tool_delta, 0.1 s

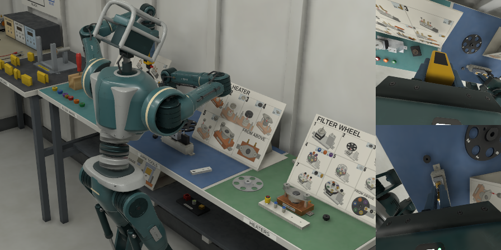R -74 1080 2414, -2 100 -1, 77 2 64, 8. L -179 875 2736, 1 100 0, 65 -1 -76, 42. Base. Camera 1193, 0 42 91, 100 -1 0

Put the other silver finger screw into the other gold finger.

R501499504500500500492 L500500499500500500490 B500500500
